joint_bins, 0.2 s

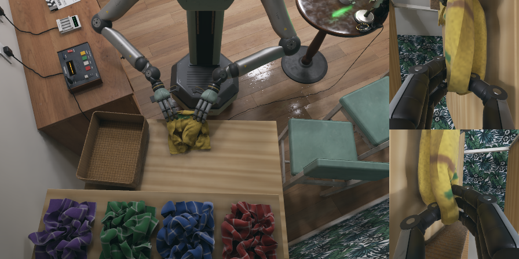R joints 36 57 -70 112 15 -23 58, 643 -160 832, 87 41 -26, 23 11 97, 6, tips 0 -17 145, 23 3 147, 0 6 148, -23 1 146. L joints 57 33 -97 104 29 -44 59, 646 -23 825, 87 -41 -28, -25 12 -96, 8, tips 0 16 145, 23 -5 147, 0 -9 148, -23 -1 147. Torso joints 634. Base. Camera 1183 -5 2008, -38 -3 -93, -2 100 -3

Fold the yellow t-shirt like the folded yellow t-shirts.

115 126 124 126 152 140 114 0 128 128 128 128 128 128 128 128 128 128 128 128 119 125 118 124 159 139 109 0 128 128 128 128 128 128 128 128 128 128 128 128 128 128 128 128
